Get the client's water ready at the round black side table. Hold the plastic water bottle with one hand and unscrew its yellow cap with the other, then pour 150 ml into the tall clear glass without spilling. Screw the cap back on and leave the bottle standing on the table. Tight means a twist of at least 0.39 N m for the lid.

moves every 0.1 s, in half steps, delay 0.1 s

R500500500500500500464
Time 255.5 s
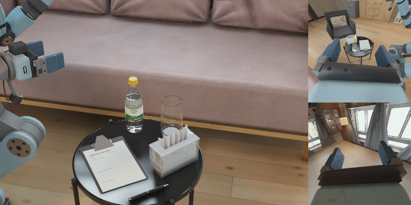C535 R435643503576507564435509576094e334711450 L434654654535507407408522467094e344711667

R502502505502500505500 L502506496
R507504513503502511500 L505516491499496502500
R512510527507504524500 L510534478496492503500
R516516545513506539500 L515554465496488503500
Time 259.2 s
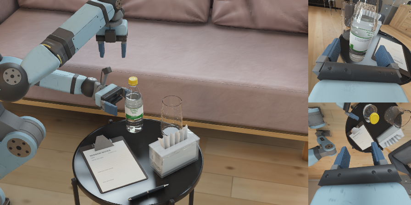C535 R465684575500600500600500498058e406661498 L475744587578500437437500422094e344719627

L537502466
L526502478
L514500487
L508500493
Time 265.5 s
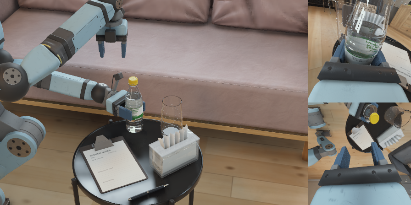C535 R465684575500600500600500498058e406661498 L484743580578500437437500422061e351719625

L500452500
L500446500e499498538
L500448500e503498540
L500460500
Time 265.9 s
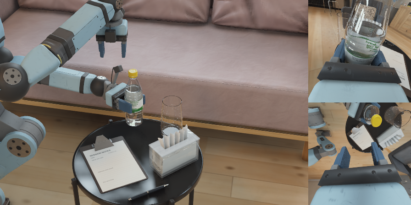C535 R465684575500600500600500498058e406661498 L484733580578500437437500422061e351719632

L500474500
hold
hold
hold
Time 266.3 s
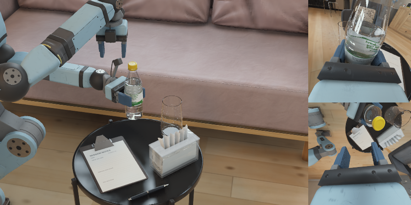C535 R465684575500600500600500498058e406661498 L484729580578500437437500422061e351719634

L491498495
L481496489
L466498479
L454498472
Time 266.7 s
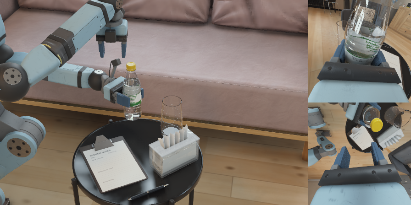C535 R465684575500600500600500498058e406661498 L481729578578500437437500422061e347719634

L447498471
R500502500 L453498474
R500512500e503496490 L466498479
R498528499e504494484 L480498487
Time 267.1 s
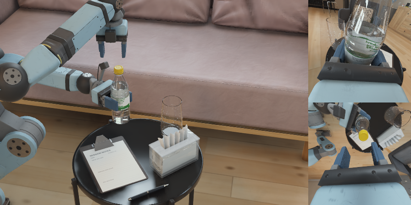C535 R465684575500600500600500498058e406661497 L470729572578500437437500422061e339719632

R500548496e496508486 L491498495
R498560495
R498554495 L500498500
R499538497
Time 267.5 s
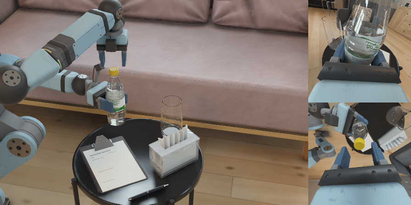C535 R465695574500600500600500498058e405664495 L469729571578500437437500422061e338719632

R500520500
R500510500
hold
hold
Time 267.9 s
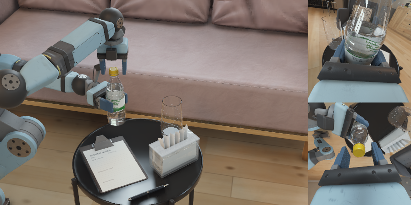C535 R465700574500600500600500498058e404665495 L468729571578500437437500422061e338719632

hold
R500500500500500500460
R500500500500500500460
R499500502500500500460
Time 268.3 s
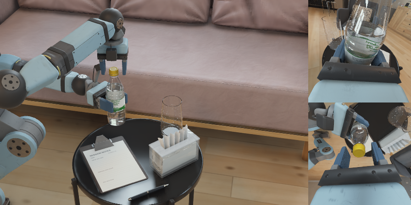C535 R465700574500600500600500498045e404665495 L468729571578500437437500422061e338719632

R497500501500500500466
hold
hold
R500498500501492498500
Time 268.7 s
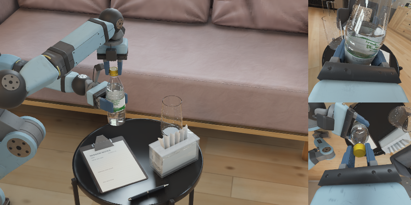C535 R465700574500600500600500498030e404665495 L468729571578500437437500422061e338719632

R500498500501480498500
R500500500500462500500
R500500500500440500500
R500498500500422500500 L498498499500508500500
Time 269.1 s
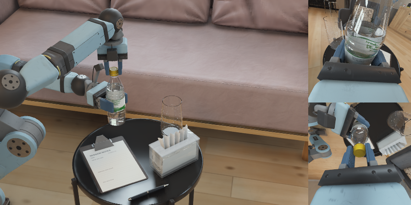C535 R465700574500600500599500517030e405663494 L469729571579500439439500421061e337719631

R500498500500406500500
R500498500500400500500
R500498500501400498500
R500498500500398500500
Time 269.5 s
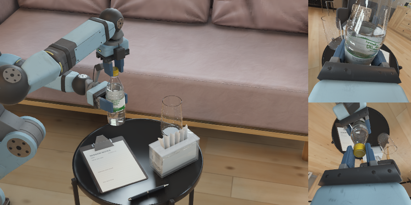C535 R465699574500600500564500577030e408658491 L468729571577500437437500423061e338719633

R500498500500398500500e507482495
R500498500500400500500 L500498500
R498498499500400500500
R498498499500398500500 L500498500498498499500
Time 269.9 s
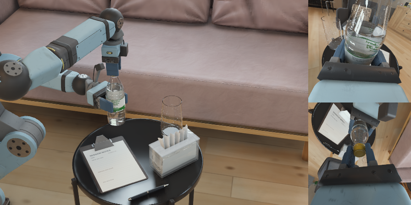C535 R465699574500600500492500600030e410653490 L468729571577500437437500423061e338719633

R500498500500398500500
R501498498500400500500 L500498500500500500500
R500498500500400500500
R498498499500398500500e505488498
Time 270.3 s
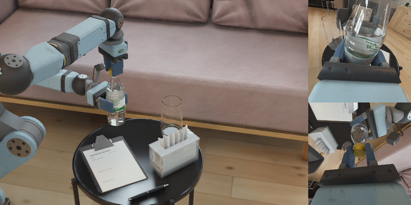C535 R465699574500600500425500566030e412649489 L468729571578500437437500422061e338719632

R500498500500398500500
R501498498500400500500
R501498498500400500500
R501498498501398498500
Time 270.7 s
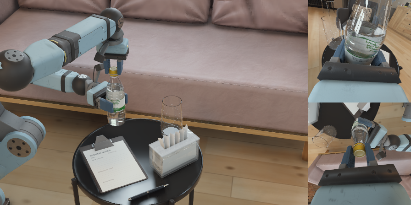C535 R465699574500600500400500494030e413645489 L469729571578500437437500422061e338719633

R500498500498398499500
R500498500498400499500
R500498500500400500500e501492498
R501498498501398498500 L499498502
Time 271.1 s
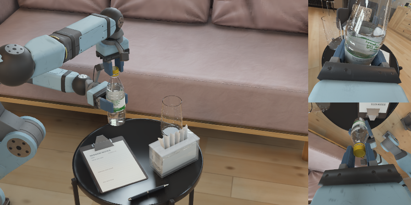C535 R465699574499600500432500426030e414642489 L469729571578500437437500422061e338719632

R501498498501398498500
R500498500498400499500
R500498500498400499500
R501496498500422500500
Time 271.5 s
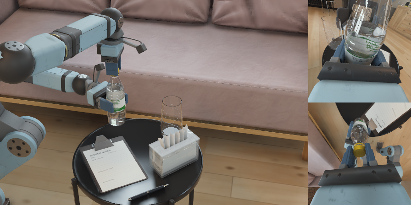C535 R465699574500600500503500400030e414639488 L469729571578500437437500422061e338719632

R500492500500462500500
R500494500
R500496500
hold
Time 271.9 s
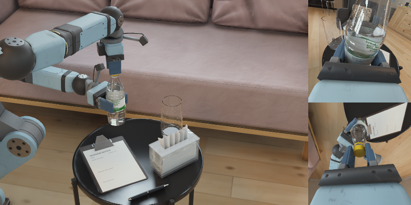C535 R465698574500600500529500404030e415638488 L469729571578500437437500422061e338719632

hold
hold
R500484500
R498466499501500498500
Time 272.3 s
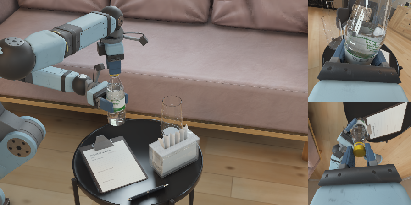C535 R465698574500600500529500404030e415638488 L469729571578500437437500422061e338719632

R493448496506500489500
R486440492511500481500 L502498501
R470450484514500474500e497488423 L509498509504498497500
R453470474517500473500 L518498521508498493500
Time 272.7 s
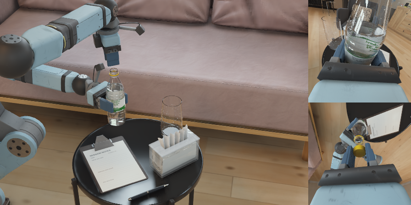C535 R463686573510599505529502404030e415633477 L469729571578500437437500422061e338719632

R449488472515500476500 L537498536517498486500
R458496477511500481500 L555498549524496481500
R470500484508500486500 L570500555527494480500
R481500489505500491500 L580502553528494479500
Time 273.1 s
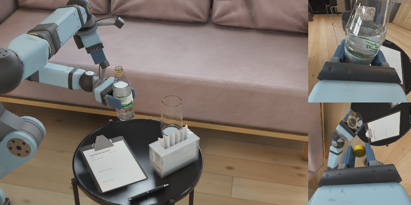C535 R453683567527595515530507405030e413634463 L478729580579500439440519422061e347719633

L585500549528494479500
L587500546527494480500
L589500542529494480500
L589500538529494480500
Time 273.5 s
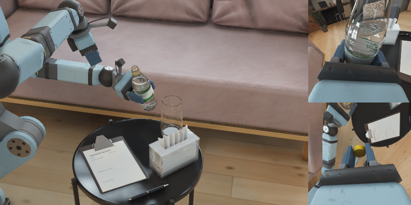C535 R451683566530594517530507405030e413634462 L497730591582500443448544426061e363717630

R498500499 L587498532529494480500
L584498526531494481500
L578500520530494482500
L574500515530494482500
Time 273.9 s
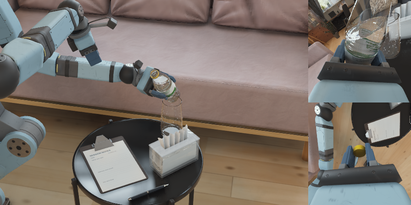C535 R451683566530594517530507405030e413634462 L517730598584500446460567438061e381712625

L566498509531494481500
L554498505530494482500
L541498500527494485500
L527498497524494486500
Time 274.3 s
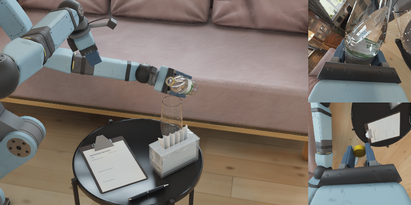C535 R451683566530594517530507405030e413634462 L530730600586500449473584453061e394706621

L516498495519496490500
L507498495510498494500
L504498497504500497500
hold
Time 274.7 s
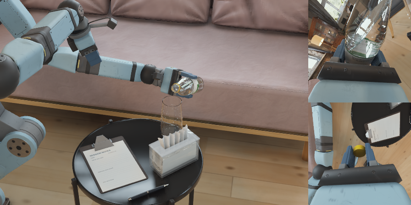C535 R451683566530594517530507405030e413634462 L533730599587500452480591463061e396704619

hold
hold
hold
hold
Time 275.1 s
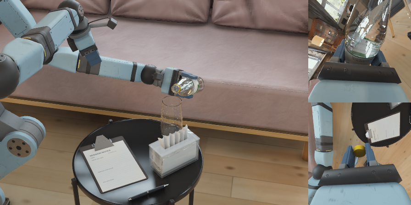C535 R451683566530594517530507405030e413634462 L534730599587500451480591463061e396704619

hold
hold
hold
hold
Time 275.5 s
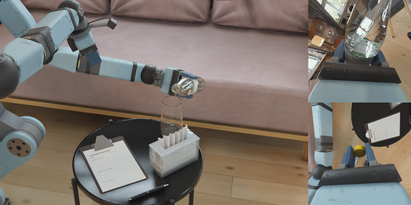C535 R451683566530594517530507405030e413634462 L534730599587500451480591463061e396704619

hold
hold
hold
hold
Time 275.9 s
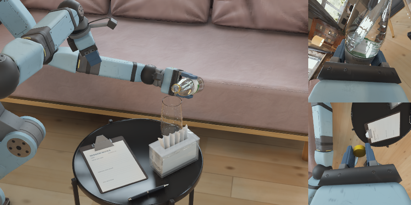C535 R451683566530594517530507405030e413634462 L533731599587500451479591463061e396704619

hold
L500492500506500497500
L501488503513500493500
L502482505519500490500
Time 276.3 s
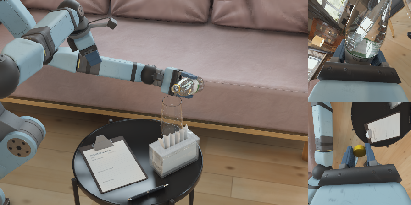C535 R451683566530594517530507405030e413634462 L534730599587500451481592466061e396704619

L502480505521500487500
L503482504517500489500
L503484504514500492500
L501486503514500492500
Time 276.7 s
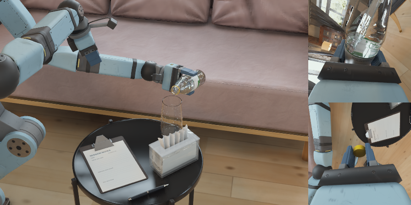C535 R451683566530594517530507405030e413634462 L534726600587500451488597479061e396704620

L501486503514500492500
L502484501513500493500
L500482500511500492500
L498484499511500492500
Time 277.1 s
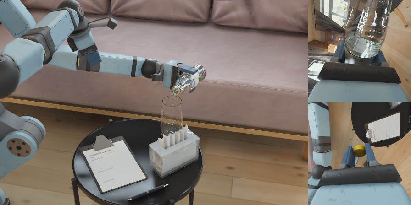C535 R451683566530594517530507405030e413634462 L534724600587500451494599489061e395705621

L500486500510500494500
L500490500509500496500
L500494500e499502511
L500494500503500499500
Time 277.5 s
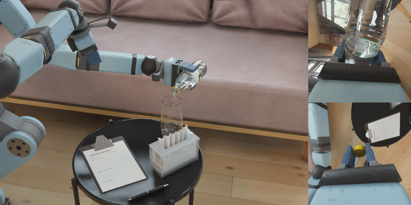C535 R451683566530594517530507405030e413634462 L534721600587500451498600496061e395705622

hold
L498496499501500498500
L498498499501500498500
hold
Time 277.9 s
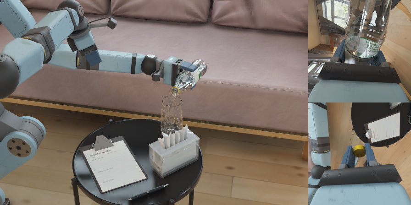C535 R451683566530594517530507405030e413634462 L534721600587500452499600498061e395705622

hold
hold
hold
hold
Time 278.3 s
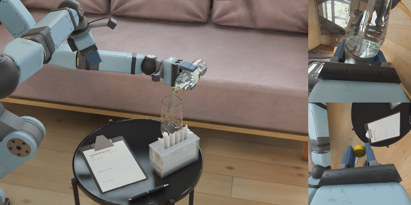C535 R451683566530594517530507405030e413634462 L534721600587500451499600498061e395705622

hold
hold
hold
hold
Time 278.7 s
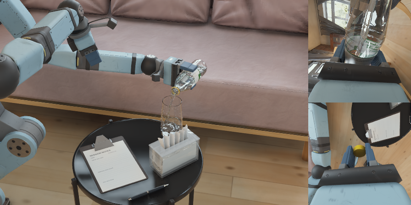C535 R451683566530594517530507405030e413634462 L534721600587500451499600498061e395705622

hold
hold
hold
hold
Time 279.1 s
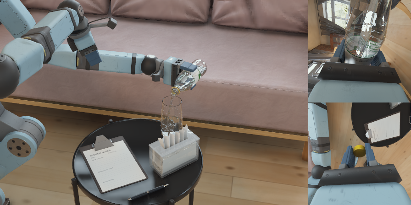C535 R451683566530594517530507405030e413634462 L534721600587500451499600498061e395705622

hold
L500502500495500502500
L500510500490500506500
L500518500484500509500
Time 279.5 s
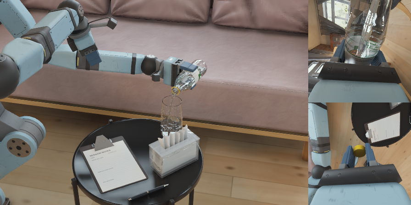C535 R451683566530594517530507405030e413634462 L534722600587500451497600495061e395705622

L500522500477500513500
L498520499476500514500
L497518496477500513500
L497518494477500513500
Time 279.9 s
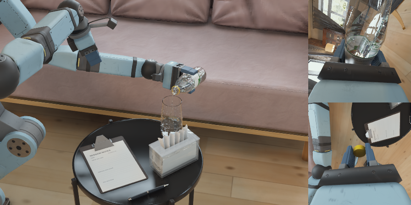C535 R451683566530594517530507405030e413634462 L534726600587500451488597479061e396704620

L497518494477500513500
L497512496484500509500
L499506497490500506500
L498502499
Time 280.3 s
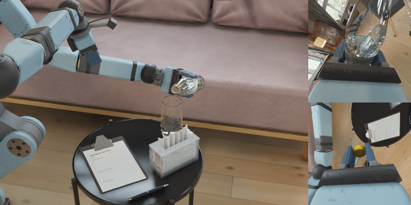C535 R451683566530594517530507405030e413634462 L533730599587500451480591465061e396704619

hold
L500498500500500500500
hold
hold
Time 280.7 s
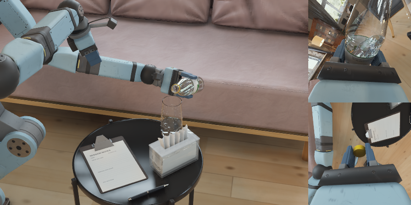C535 R451683566530594517530507405030e413634462 L533730599587500451479591463061e396704619

hold
hold
hold
hold
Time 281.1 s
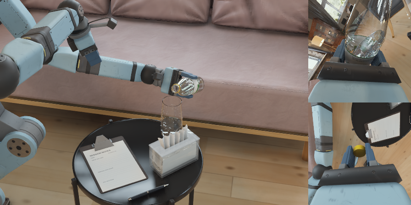C535 R451683566530594517530507405030e413634462 L533730599587500451479591463061e396704619

L496498503496500503500
L491498504490502506500
L480498503483504511500
L469498503476504514500
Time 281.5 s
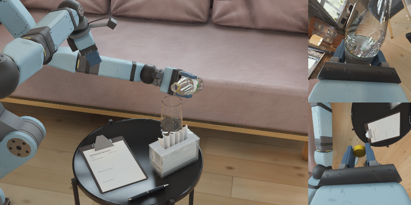C535 R451683566530594517530507405030e413634462 L532730599587500450476588458061e394706621

L454498500471504516500
L445496497470504518500
L433496488470506518500e434528525
L425496484470506518500e427528524
